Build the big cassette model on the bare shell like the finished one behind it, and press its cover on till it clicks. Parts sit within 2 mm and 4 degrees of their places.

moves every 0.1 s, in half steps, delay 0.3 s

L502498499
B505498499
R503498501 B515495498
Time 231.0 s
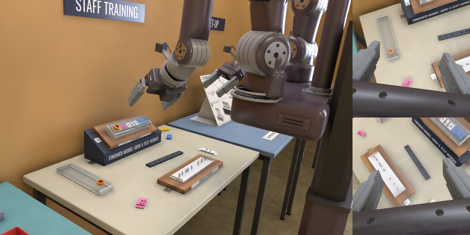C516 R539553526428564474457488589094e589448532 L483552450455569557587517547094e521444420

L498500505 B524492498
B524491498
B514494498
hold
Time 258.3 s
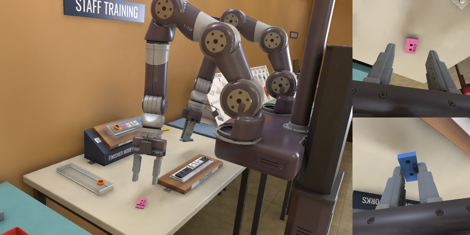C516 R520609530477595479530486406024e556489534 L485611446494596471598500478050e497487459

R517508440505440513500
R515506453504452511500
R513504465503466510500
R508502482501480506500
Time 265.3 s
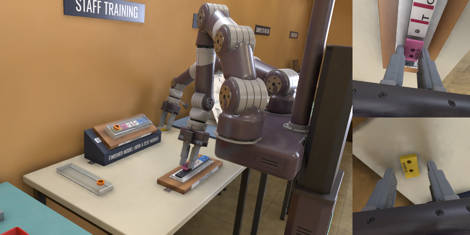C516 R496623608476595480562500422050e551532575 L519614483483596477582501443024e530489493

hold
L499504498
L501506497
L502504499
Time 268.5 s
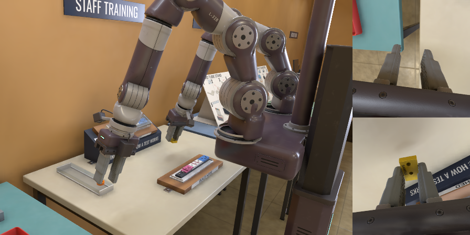C516 R506608528477594523413490452024e547490517 L459596416472595490567527570034e505478429

R514508401498564496500
R513508399498566496500
R513508399497564495500
R511508403494562494500
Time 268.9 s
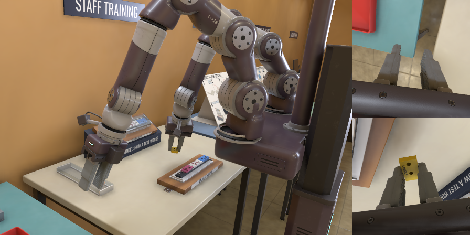C516 R509610503495595532400493505024e543494495 L454596409467594490556528578034e503480424

R509508420495552496500
R505506443496538497500
R502502470497522499500
R500500491
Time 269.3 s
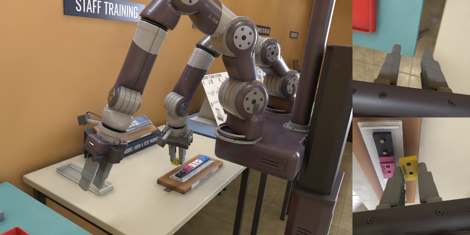C516 R512611484512595530410497544024e542499486 L454596409467594490556528578034e503480424

hold
R498498501498500501500
hold
hold
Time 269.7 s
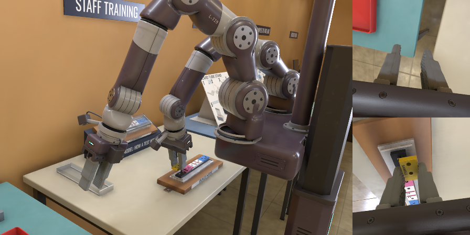C516 R513612478517595527417499556024e541503483 L454596409467594490556528578034e503480424

hold
hold
R502498504 L504498503
hold
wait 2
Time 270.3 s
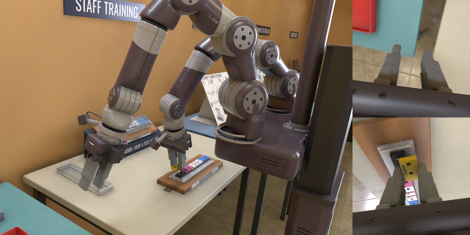C516 R512612478517595526417499556024e541502483 L454596409467594490556528578034e503480424

R510500497
R518502495497500499500
R521502493
R520504496499500498500
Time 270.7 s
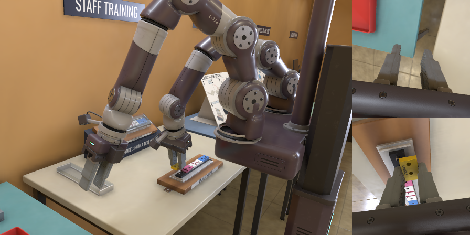C516 R512612478517595526417499556024e541502483 L454596410467594490556528578034e504480424

R512506498
R504508500
R503508501
R503506501
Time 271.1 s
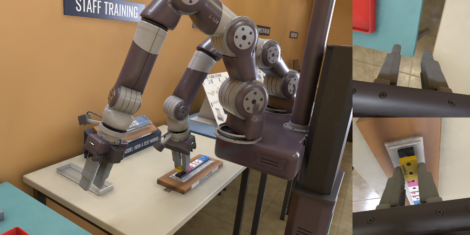C516 R516613477518595525417500556024e542502482 L454596410467594490556528578034e504480424

R502502499
R499502498
R500504500
R500506500
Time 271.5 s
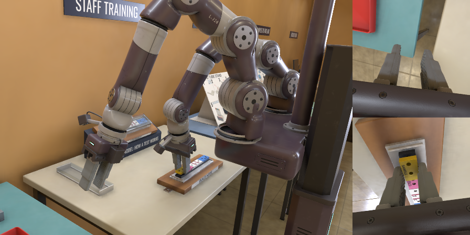C516 R516615477518595525417500556024e541503482 L454596410467594490556528578034e504480424

R501508502
R501510502
hold
hold
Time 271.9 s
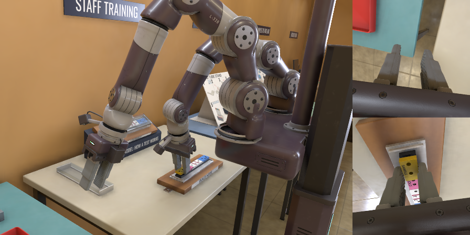C516 R516615477518595525417500556024e541504482 L454596410467594490556528578034e503480424

hold
R501498502500500500510
hold
hold
hold
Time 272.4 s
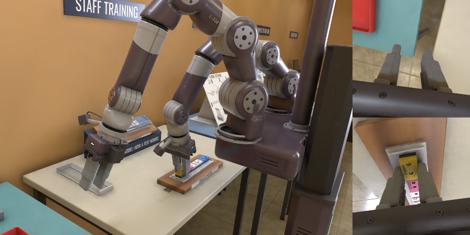C516 R516616477518595525417501556024e541504482 L454596409467594490556528578034e504480424

R503484501
R504456503
R510436522499500503500
R520432553499500507500
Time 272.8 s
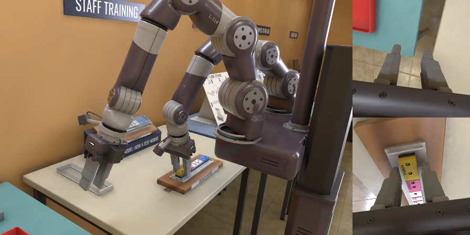C516 R516616477518595525418501557034e541504482 L454596410467594490556528578034e504480424

R529442582500500509500 L501496518503500501540
R534452600500500509500 L495494549505500502540
R538462607500498509500 L487496580507502501540
R539468609500498509500 L480500605512502500500
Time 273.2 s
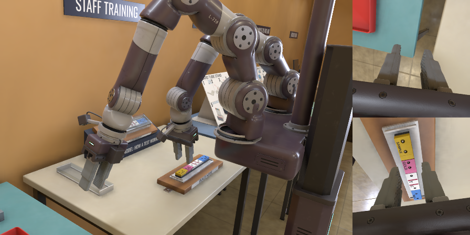C516 R518605482515596525417499556034e546493487 L454596409468594490556528578034e503480424

R539474609500498509500 L478510617518502499500
R539478609501498511500 L477520620521504497500
R539482609501500511500 L478528617523504496500
R540486610503500510500 L478536614524504494500
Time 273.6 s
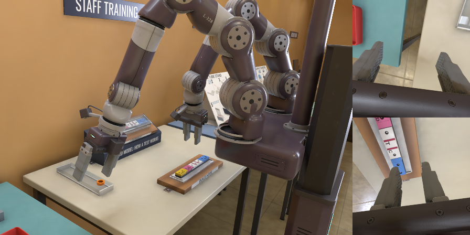C516 R525596504508597524417493556034e554480501 L451596425467594496557523579085e501479432

R541490612503498510500 L481536599522504495500
R539492613501498511500 L487530576519504497500
R540494610501498511500 L492518548512502498500
R539496604501500511500 L497506520
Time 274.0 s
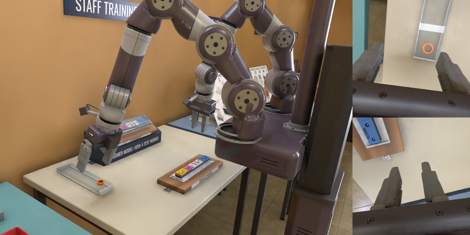C516 R533593528500597523418487555034e563474515 L446602451471595511559509580085e491484442

R533498589502500508500e538508541
R526498572503498505500
R517498548
R507498521503500501500
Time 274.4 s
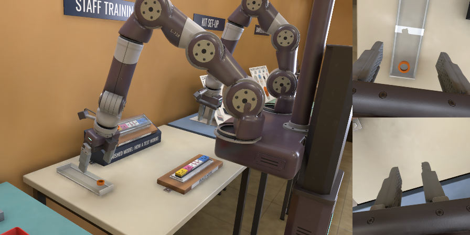C516 R541592551492597522419481555034e572472528 L444607462473594520561500579085e487489446

hold
hold
R503498501
L503498501
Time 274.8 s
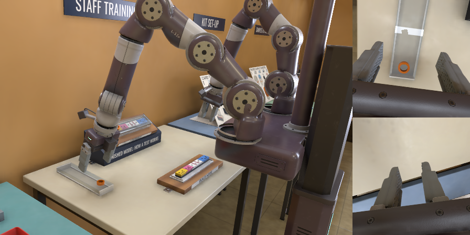C516 R545592562489597523419478554034e576473533 L443607462473594520561500579085e487489446

L499500503
L485512510
L469526519
L460536522
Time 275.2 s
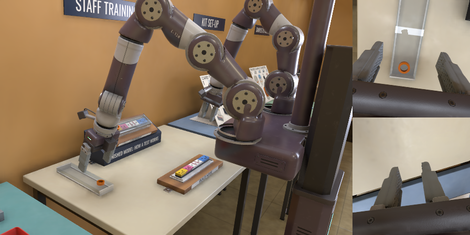C516 R545592562489597523419478554034e576473533 L443607462473594520561500579085e487489446

L463540520501498502500
L474538514
L482534510
L489526506
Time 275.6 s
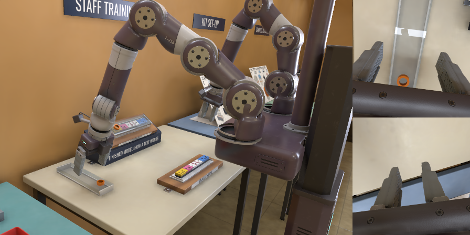C516 R544592562489597523419478554034e576473533 L438613466474594520561500579085e482496449

L495516503
L498506501
hold
hold
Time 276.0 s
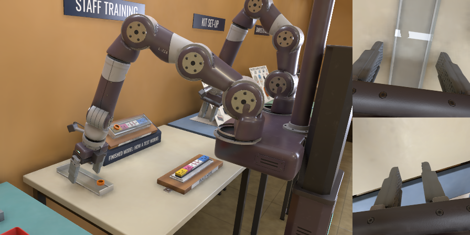C516 R545592562489597523419478554034e576473533 L433621468473594520560500580085e478504451

hold
L503498501
L503498501500500500467
hold
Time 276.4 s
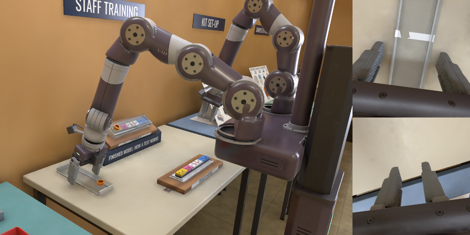C516 R545592562489597523419478554034e576473533 L433622468473594520560500580085e478505451

hold
hold
L502484499
L502456499
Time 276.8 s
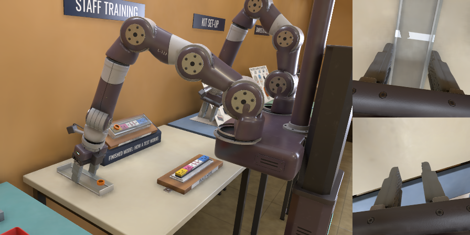C516 R544592562489597523419478554034e576473533 L433622468473594520560500580055e478505451

L514430504500506500500
L536412508500514500500
L563416516500526500500
L590434523500540500500
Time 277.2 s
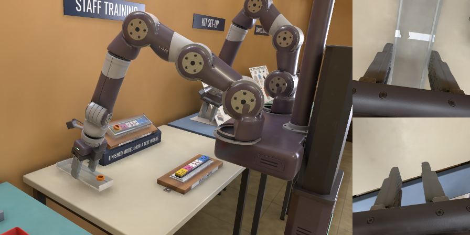C516 R544592562489597523419478554034e576473533 L433616468473594521561500580056e479501450

L607452528502550499500
L614460529501552497500
L618466531501554497500
L620478532499556498500
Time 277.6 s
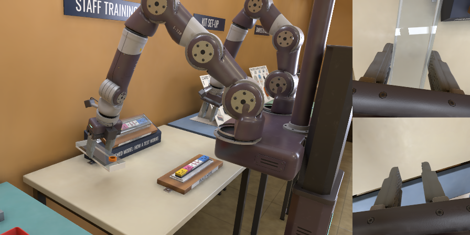C516 R545592562489597523419478554034e576473533 L447600472477594526577501564056e490486450

L622490531500556500500
L622502531502556499500
L619514530501554497500
L619522530501554497500
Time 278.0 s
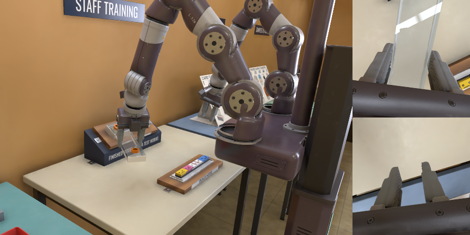C516 R545592562489597523419478554034e576473533 L472594479489594532596502529056e502476452

L618528529502554499500
L616534528500554500500
L610540526500552500500
L604540523502548499500
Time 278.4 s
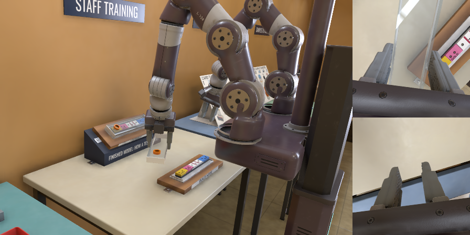C516 R544592562489597523419478554034e576473533 L496597486503594534599501489056e508475457

L588536520502540499500
L568528515502532499500
L545518507500522500500
L522506502500510500500
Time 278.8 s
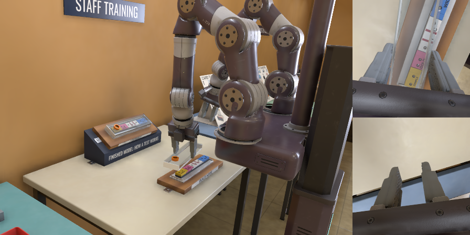C516 R545592562489597523419478554034e576473533 L519606492514594530589502454056e514482468

hold
hold
hold
hold
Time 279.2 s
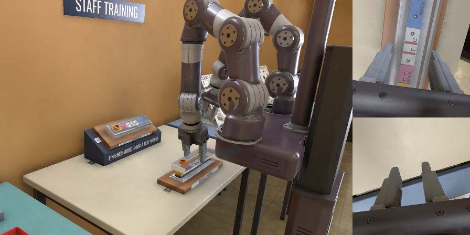C516 R545592562489597523419478554034e576473533 L527609494518594528582502443056e519486474

hold
L499500498
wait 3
L500506500498500496500
L498514501496500493500
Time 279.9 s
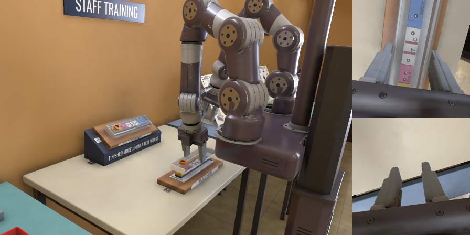C516 R545592562489597523419478554034e576473533 L527610494518594528582502443056e518486474

L497520504494500494500
L496520505495500496500
L498516501
L501510497
L499504494
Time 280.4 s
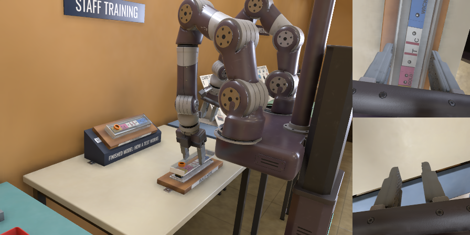C516 R545592562489597523419478554034e576473533 L526613494521594526582497443056e515489477

L497500490
L501500490
L507500487
L508502489501500502500
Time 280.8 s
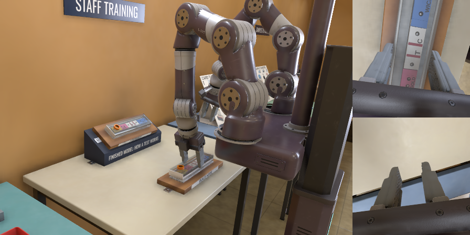C516 R545592562489597523419478554034e576473533 L525615494522594525582496443056e513492478

L506504490502500504490
L502506492500500504500
L500506496500500504500
L500510496
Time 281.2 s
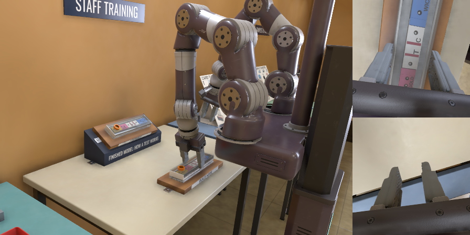C516 R545592562489597523419478554034e576473533 L526615494521594527582498443056e514492477

L499514498
L500514496
L500516496
hold
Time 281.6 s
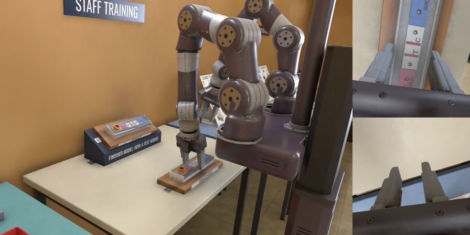C516 R545592562489597523419478554034e576473533 L526616494519594528582501443056e515493476

hold
L500508496
L500502496498500501515
L500500496
hold
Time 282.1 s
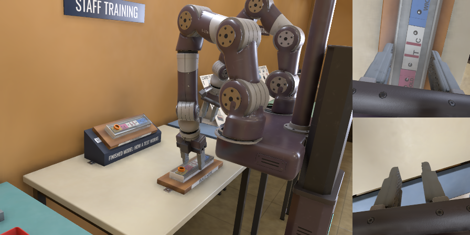C516 R545592562489597523419478554034e576473533 L526616494519594528582501443055e515493476

hold
L502492499
L499468498
L492442493501500502500
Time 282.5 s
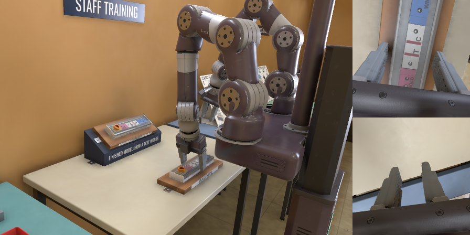C516 R545592562489597523419478554034e576473533 L526617493519594528582500443071e515493476

L466430475504498507500
L439430456507498512500
L419440440508498514500
L408452432505496518500e496462413
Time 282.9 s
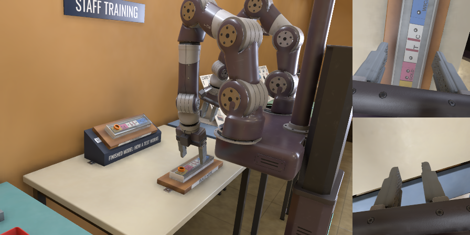C516 R545592562489597523419478554034e576473533 L524608492517594528582502443071e517486473

L402464429501496522500e506472424
L401470427494496526500
L397478424486496528500
L394484423478494530500
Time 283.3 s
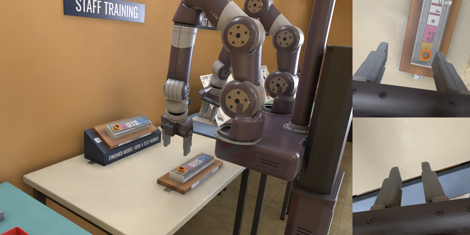C516 R545592562489597523419478554034e576473533 L506596479505594534583515446071e516475455

L395490425474494532500
L399494428472494532500
L417498440474494528500
L439498456480496522500
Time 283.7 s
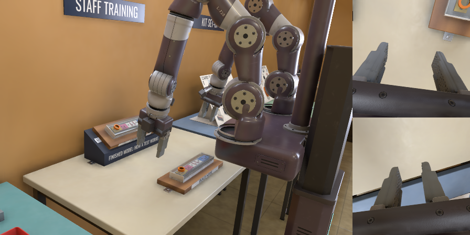C516 R545592562489597523419478554034e576473533 L484592463485596523580526446071e516471445

L468498474487498514500
L490498490494498506500
hold
L502498499
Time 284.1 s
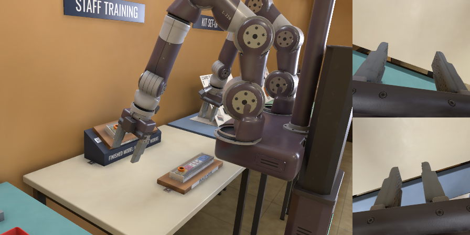C516 R545592562489597523419478554034e576473533 L468592452467594508577531444071e517475443

hold
hold
hold
hold
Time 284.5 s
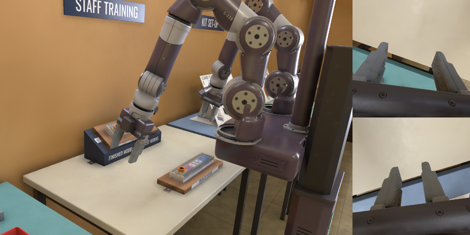C516 R545592562489597523419478554034e576473533 L467591451466594506577531444071e518476443

hold
hold
hold
hold
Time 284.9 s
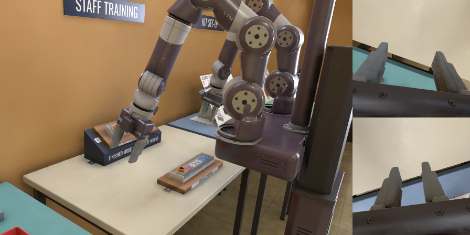C516 R545592562489597523419478554034e576473533 L467592451466594506577531444071e518476443

hold
hold
hold
hold
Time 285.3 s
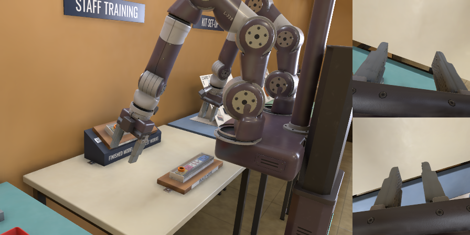C516 R545592562489597523419478554034e576473533 L467592451466594506577531444071e518476443

done
